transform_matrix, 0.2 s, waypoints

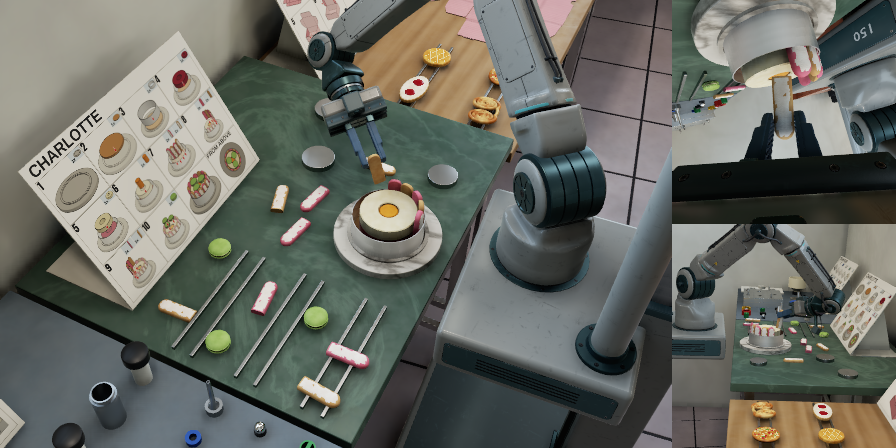R 382 -48 140, -64 65 -40, -76 -62 21, 22. Base. Camera 40 898 1065, 27 -62 -74, -92 -39 -1
matrix: 0.110 -0.759 -0.641 0.382 -0.440 -0.616 0.654 -0.048 -0.891 0.210 -0.402 0.140; gripper: 0.022
base: 0.000 0.000 0.000

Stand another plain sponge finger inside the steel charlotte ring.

matrix: 0.110 -0.766 -0.634 0.382 -0.431 -0.611 0.664 -0.048 -0.896 0.200 -0.397 0.135; gripper: 0.021
